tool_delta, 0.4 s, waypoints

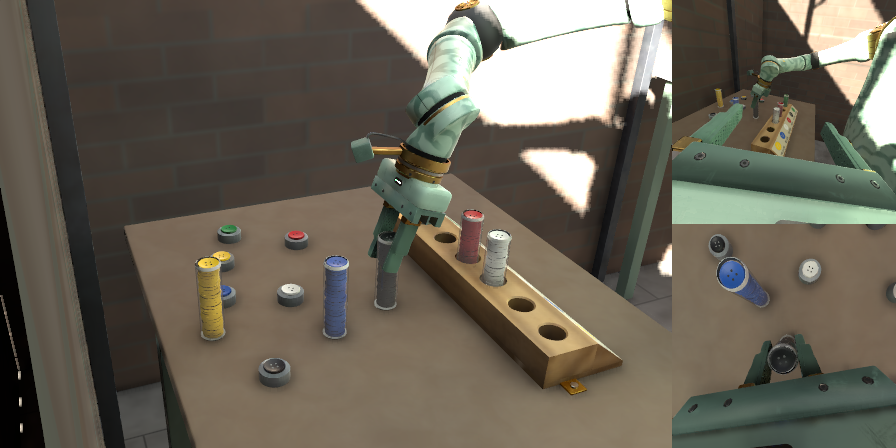R 76 482 828, -31 94 -14, -43 0 90, 31. L 435 293 572, -59 7 80, 80 10 59, 110. Base. Camera 562, 1 46 89, 100 -2 0

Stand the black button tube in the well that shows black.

R505500486500500500490 L500500500
